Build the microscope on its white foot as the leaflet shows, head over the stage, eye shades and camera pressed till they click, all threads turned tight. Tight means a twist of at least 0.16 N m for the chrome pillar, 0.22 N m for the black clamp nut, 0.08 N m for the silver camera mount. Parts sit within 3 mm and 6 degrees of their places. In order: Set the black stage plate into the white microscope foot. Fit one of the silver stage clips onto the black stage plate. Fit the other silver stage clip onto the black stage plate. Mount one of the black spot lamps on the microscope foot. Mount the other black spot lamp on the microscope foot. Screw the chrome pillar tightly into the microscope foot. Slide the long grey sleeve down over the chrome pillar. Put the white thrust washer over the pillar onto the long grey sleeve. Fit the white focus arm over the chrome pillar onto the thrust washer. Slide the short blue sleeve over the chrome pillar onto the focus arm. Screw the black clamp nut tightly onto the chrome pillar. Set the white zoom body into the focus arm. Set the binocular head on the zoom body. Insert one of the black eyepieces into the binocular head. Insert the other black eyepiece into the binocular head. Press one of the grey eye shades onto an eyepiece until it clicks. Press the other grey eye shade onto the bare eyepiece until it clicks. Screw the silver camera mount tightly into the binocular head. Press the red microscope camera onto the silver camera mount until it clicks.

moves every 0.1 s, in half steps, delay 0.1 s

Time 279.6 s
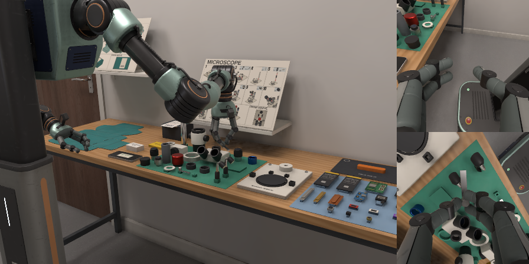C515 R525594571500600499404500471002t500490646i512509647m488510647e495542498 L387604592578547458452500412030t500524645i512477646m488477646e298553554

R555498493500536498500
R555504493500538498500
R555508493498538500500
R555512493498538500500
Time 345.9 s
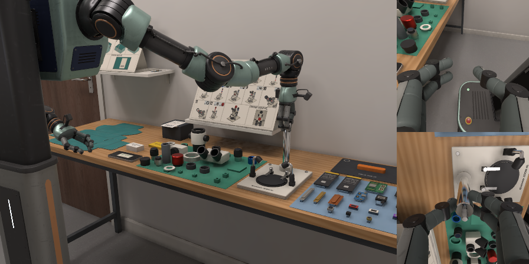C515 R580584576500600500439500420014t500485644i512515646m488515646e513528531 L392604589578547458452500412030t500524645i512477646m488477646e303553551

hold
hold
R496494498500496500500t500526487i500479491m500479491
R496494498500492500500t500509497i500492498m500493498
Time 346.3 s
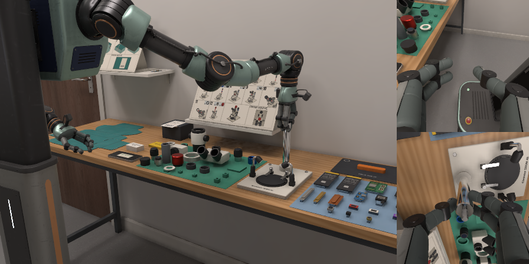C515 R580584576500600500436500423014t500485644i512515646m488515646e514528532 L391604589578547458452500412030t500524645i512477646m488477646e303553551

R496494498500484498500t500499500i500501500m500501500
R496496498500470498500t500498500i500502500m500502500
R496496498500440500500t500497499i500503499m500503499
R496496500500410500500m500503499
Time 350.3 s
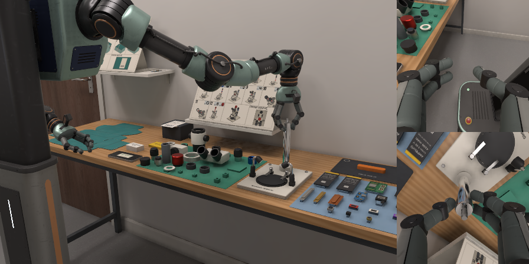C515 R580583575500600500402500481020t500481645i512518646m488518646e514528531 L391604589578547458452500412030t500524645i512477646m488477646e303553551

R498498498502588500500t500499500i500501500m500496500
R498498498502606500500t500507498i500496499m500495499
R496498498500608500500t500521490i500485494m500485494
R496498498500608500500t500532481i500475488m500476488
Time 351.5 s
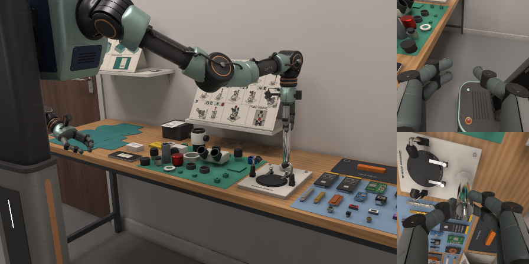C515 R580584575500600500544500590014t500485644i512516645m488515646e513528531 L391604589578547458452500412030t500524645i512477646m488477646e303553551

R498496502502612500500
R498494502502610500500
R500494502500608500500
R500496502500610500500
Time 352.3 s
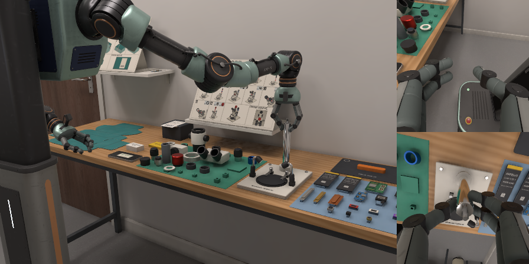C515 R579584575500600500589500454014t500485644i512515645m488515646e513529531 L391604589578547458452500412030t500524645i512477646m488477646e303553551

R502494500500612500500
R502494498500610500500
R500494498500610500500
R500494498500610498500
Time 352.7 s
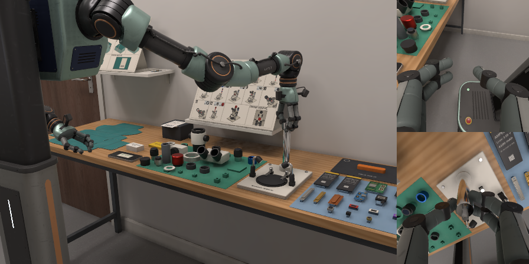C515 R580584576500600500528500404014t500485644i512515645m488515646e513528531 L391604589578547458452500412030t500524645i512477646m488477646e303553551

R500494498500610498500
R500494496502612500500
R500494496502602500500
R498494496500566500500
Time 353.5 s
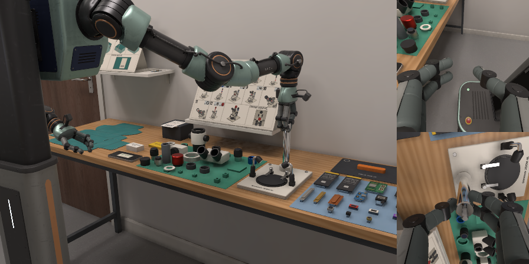C515 R580584576500600500435500424014t500485644i512515646m488515646e513528532 L391604589578547458452500412030t500524645i512477646m488477646e303553551

R498494498500496500500t500525487i500479491m500479491
R498494498500492500500t500509497i500493498m500493498
R498494498500484500500t500499500i500501500m500501500
R498496498500472500500t500498500i500502500m500502500
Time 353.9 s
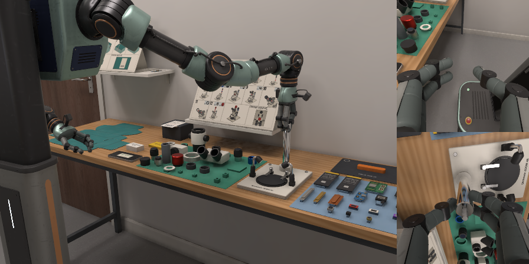C515 R580584576500600500438500421015t500484645i512516646m488516646e513528532 L391604589578547458452500412030t500524645i512477646m488477646e303553551

R496496498500440500500t500497499i500503499m500503499
R496496498500410500500
R496498500500394500500i500502500
R496498500500390500500i500501500m500501500
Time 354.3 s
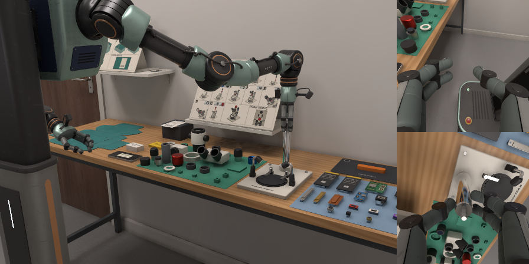C515 R580584575500600500483500402022t500480644i512519645m488519646e514528532 L391604589578547458452500412030t500524645i512477646m488477646e303553551

R494498499500390500500
R494498497500390498500
R496498498500390498500
R496498498500392500500
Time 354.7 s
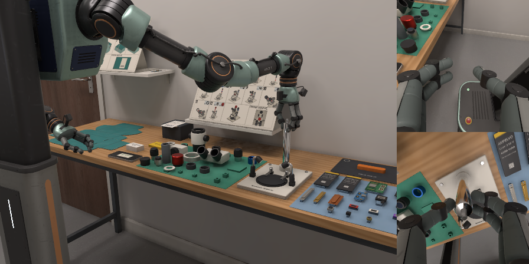C515 R580584575501600500559500419022t500480644i512520645m488519646e513528531 L391604589578547458452500412030t500524645i512477646m488477646e303553551

R496496498498392500500
R496496498498390500500
R498498498500388500500
R498498498500390500500
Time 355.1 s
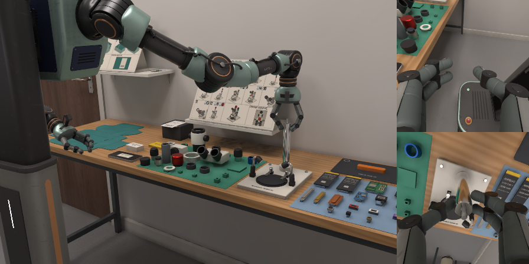C515 R580584575500600500599500484023t500480644i512520645m488519646e513529531 L391604589578547458452500412030t500524645i512477646m488477646e303553551

R498496498500390500500
R498496498498390500500
R498498498500390500500
R498498500500390500500
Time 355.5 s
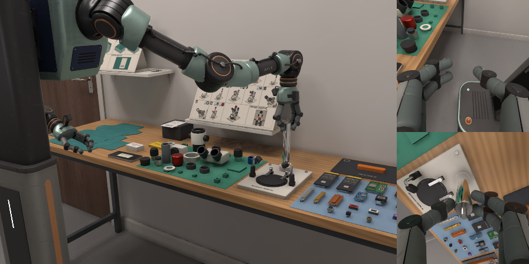C515 R580584575500600500581500559023t500480644i512520645m488519646e513528531 L391604589578547458452500412030t500524645i512477646m488477646e303553551

R498496498500390500500
R498496498500390500500t500500501
R498498498500390498500
R500498500498390498500t500499501i500501501m500501501
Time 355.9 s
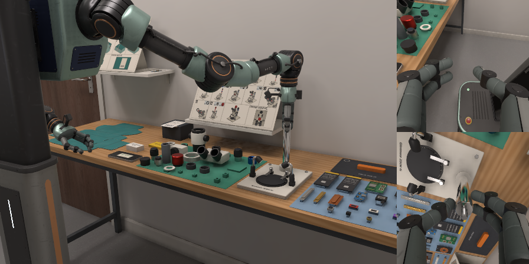C515 R580584575500600501514499599023t500480644i512520645m488519646e513528530 L391604589578547458452500412030t500524645i512477646m488477646e303553551

R500496500498390500500t500498501m500502501
R498496500498388500500i500502501
R498498500500390500500
R498498500500392500500t500499500
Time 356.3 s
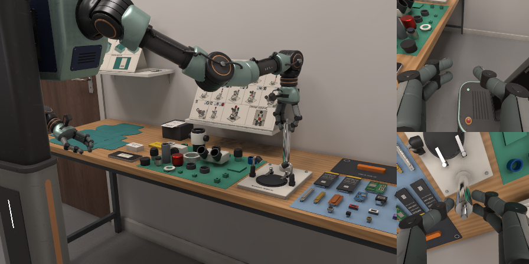C515 R580584575500600500440500580026t500478646i512521646m488521647e514528531 L391604589578547458452500412030t500524645i512477646m488477646e303553551

R498496500500390500500
R498498500500390500500
R498498500500390500500
R498498500498398498500
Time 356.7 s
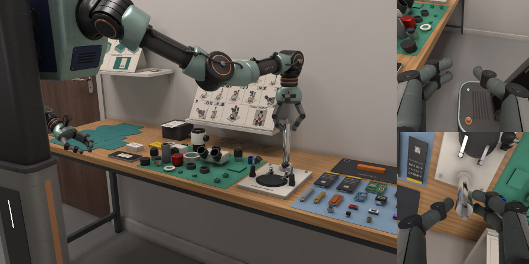C515 R580584575500600500401500512027t500478645i512521646m488521647e514528531 L391604589578547458452500412030t500524645i512477646m488477646e303553551

R498496500500436498500
R496496500500476500500
hold
hold
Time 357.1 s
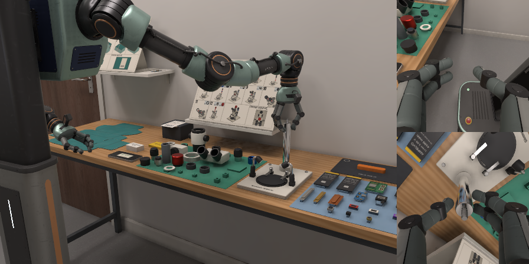C515 R580584575500600500403500474027t500478645i512521646m488521647e514528531 L391604589578547458452500412030t500524645i512477646m488477646e303553551

R498498500500504500500t500504500i500496500m500496500
R498498500500508500500t500505500i500495500m500495500
R498498500500512500500t500505500m500495500
R498498498500522500500t500505500i500495500m500495500
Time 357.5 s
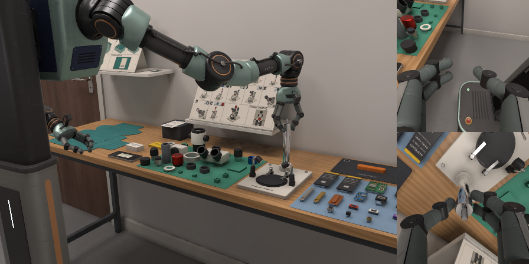C515 R580584575500600500403500478020t500481646i512518647m488518647e514528532 L391604589578547458452500412030t500524645i512477646m488477646e303553551

R498498498500556498500t500501500i500499500m500499500
R498498498500588498500t500514494i500490496m500489496
R498498498500606500500t500527486i500480491m500479490
R498498498502610500500t500535478i500473486m500472485
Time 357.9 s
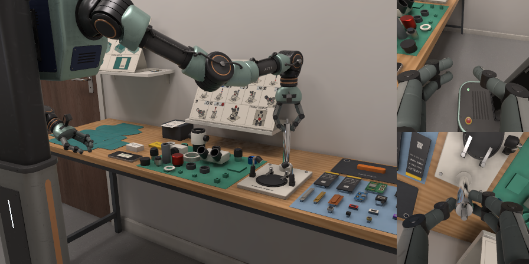C515 R580584575500600500403501523016t500483645i512516646m488516647e513528531 L391604589578547458452500412030t500524645i512477646m488477646e303553551

R496496498502612500500m500473486
R496496498500608500500i500473487m500473487
R496494500500610500500t500533480
R496494500500610498500
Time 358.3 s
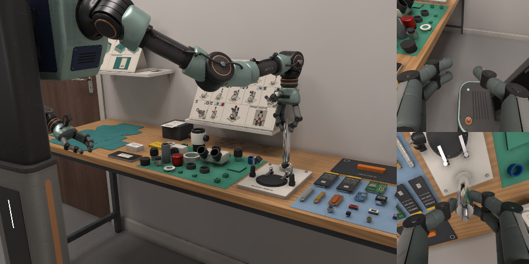C515 R580584575500600500449500586014t500485644i512516646m488515646e514528531 L391604589578547458452500412030t500524645i512477646m488477646e303553551

R496494500500610498500
R496494500502608500500
R496494502502612500500
R496494502500608500500
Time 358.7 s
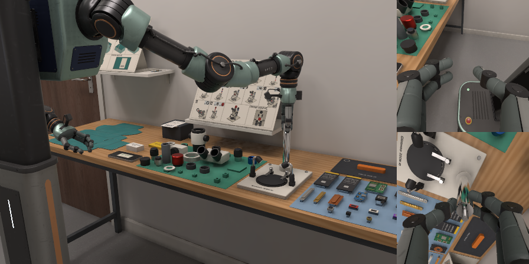C515 R580585574500600500526500597014t500485644i512515646m488515646e513528531 L391604589578547458452500412030t500524645i512477646m488477646e303553551

R498494502500610498500
R498494502500608498500
R498494502500610500500
R500494502500610500500
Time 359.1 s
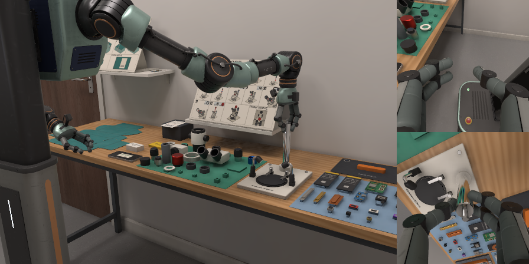C515 R579585575500600500587500549014t500485644i512515646m488515646e513529530 L391604589578547458452500412030t500524645i512477646m488477646e303553551

R500494502500610498500
R500494502502612498500
R500494500502612498500
R500494500500610500500
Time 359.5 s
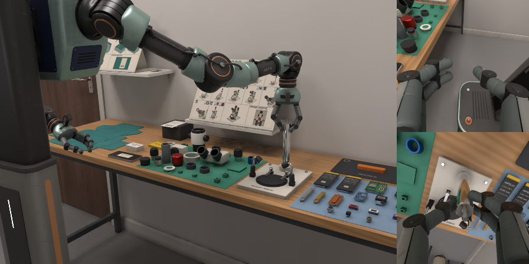C515 R579585575500600500596500472014t500485644i512515646m488515646e513529531 L391604589578547458452500412030t500524645i512477646m488477646e303553551

R500494500500612500500
R500494500500612500500
R500494498500608498500
R500494498500608498500
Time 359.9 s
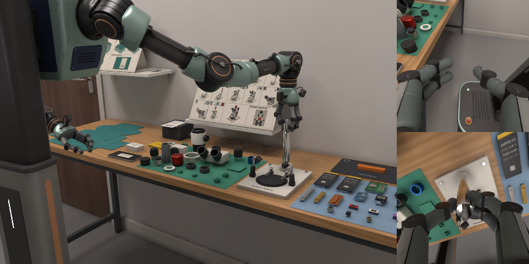C515 R580585576500600500547500412014t500485644i512515646m488515646e513528532 L391604589578547458452500412030t500524645i512477646m488477646e303553551

R500494498502610498500
R500494498502612500500
R500494496500610500500
R500494498500602500500
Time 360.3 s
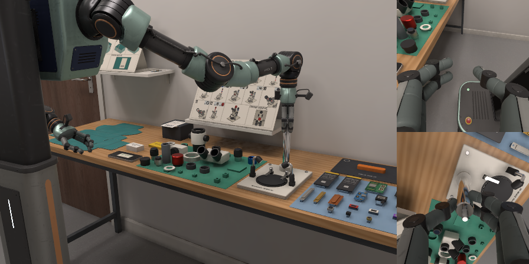C515 R580585576500600500470500405014t500485644i512515646m488515646e513528532 L391604589578547458452500412030t500524645i512477646m488477646e303553551

R498494498500566498500
R498494498500524498500
hold
hold
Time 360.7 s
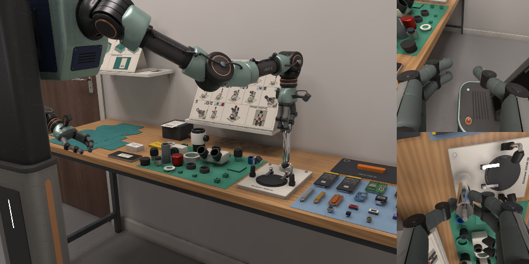C515 R580585576500600500436500423014t500485644i512515646m488515646e513528532 L391604589578547458452500412030t500524645i512477646m488477646e303553551

R496494498500496500500t500525487i500479491m500479491
R496494498502492500500t500509497i500493498m500492498
R498494498502484500500t500499500i500501500m500501500
R496496498500472500500t500498500i500502500m500502500
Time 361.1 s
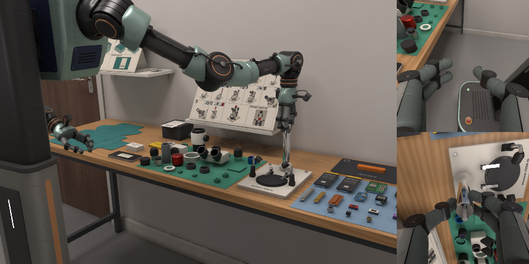C515 R580585576500600500439500421015t500484645i512516646m488516646e513528532 L391604589578547458452500412030t500524645i512477646m488477646e303553551

R496496498498440500500t500497499i500503499m500503499
R496496500500410500500
R496498500500394500500i500502500m500502500
R496498500500392500500
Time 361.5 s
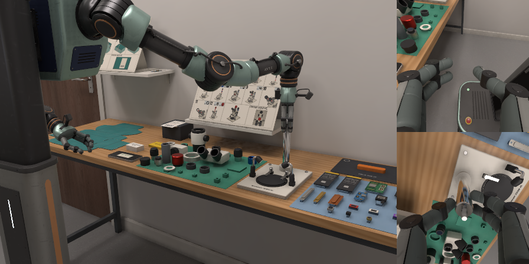C515 R580584576500600500483500401021t500480644i512519645m488519646e513528532 L391604589578547458452500412030t500524645i512477646m488477646e303553551

R496498500500390500500
R494498499500390500500
R496498498500390500500m500501500
R496498496500392500500t500498501i500501500
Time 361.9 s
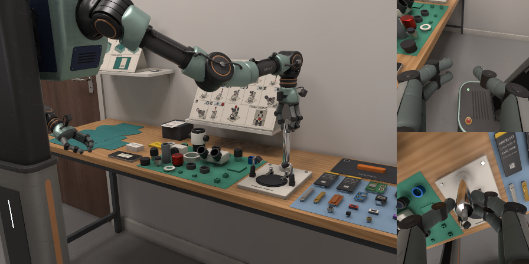C515 R580584576500600500559500419022t500480644i512520646m488520646e513528532 L391604589578547458452500412030t500524645i512477646m488477646e303553551

R496496498500392500500m500502500
R496498498500392500500m500501500
R498498498500392500500
R498498498500390500500t500499500i500501500
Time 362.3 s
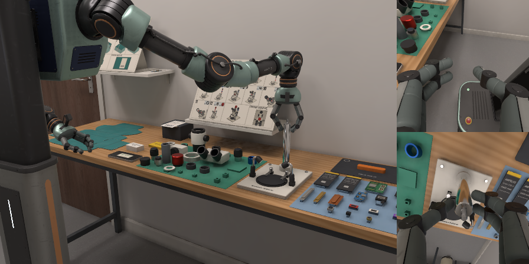C515 R580585575500600500599500484025t500479645i512520646m488521646e513528531 L391604589578547458452500412030t500524645i512477646m488477646e303553551

R498496498500392498500
R496496498500392498500
R496496498498390500500
R498496498498392500500
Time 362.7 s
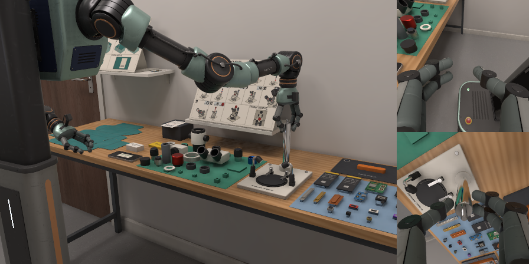C515 R580584575501600500580499560026t500478645i512521646m488521646e513529530 L391604589578547458452500412030t500524645i512477646m488477646e303553551

R498498500500392500500
R500498498500392500500
R500496498500390500500
R500496500500392500500
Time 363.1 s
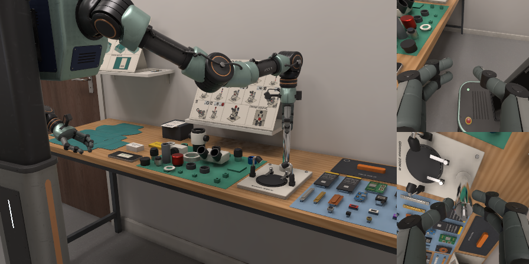C515 R580585575500600500515500599026t500478645i512521646m488521646e513529531 L391604589578547458452500412030t500524645i512477646m488477646e303553551

R498496500498390500500
R498498500498390500500
R498498500500390500500
R498498500500390500500
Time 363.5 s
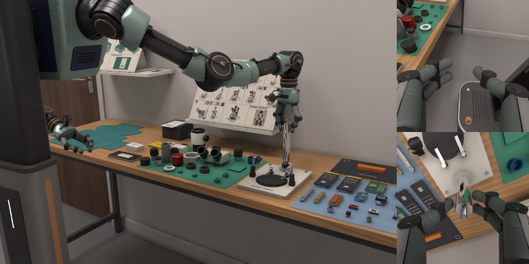C515 R580584575500600500441500580026t500478645i512521646m488521646e513528531 L391604589578547458452500412030t500524645i512477646m488477646e303553551

R498496500500390500500
R498498500500392500500
R498498500500392500500
R498496500500398498500
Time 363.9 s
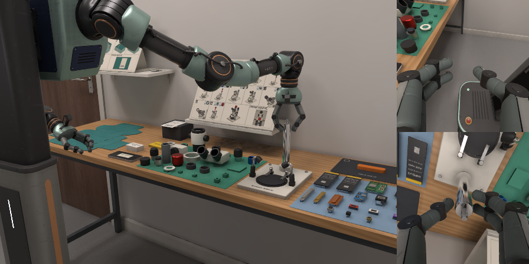C515 R580585575500600500401500514026t500478645i512521646m488521646e514528532 L391604589578547458452500412030t500524645i512477646m488477646e303553551

R498496500500434498500
R498496500498476500500
R498498500500496500500
hold
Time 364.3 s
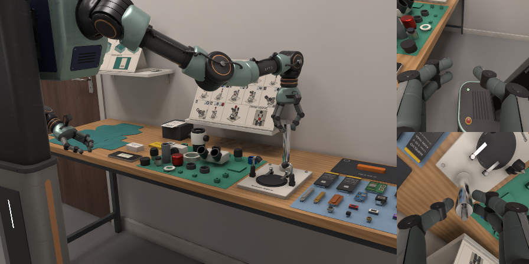C515 R580584575500600500403500475026t500478645i512521646m488521646e513528532 L391604589578547458452500412030t500524645i512477646m488477646e303553551

hold
R496496498500504500500t500503500i500497500m500497500
R496496498498508500500t500504500m500496500
R496496498498512500500i500496501
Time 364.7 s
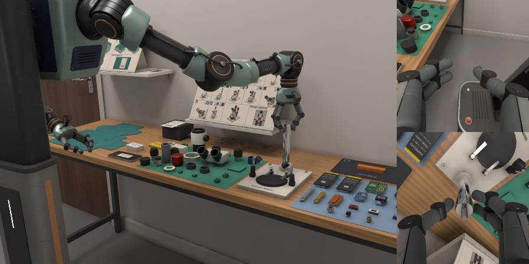C515 R580584575500600500403500476024t500479645i512520646m488520646e513528532 L391604589578547458452500412030t500524645i512477646m488477646e303553551

R496496498500522500500t500504500i500496500m500496500
R498496498500554500500t500499500i500496500m500496500
R498498496500586500500i500495500m500496500
R496498498500602498500t500507498i500496499m500495499
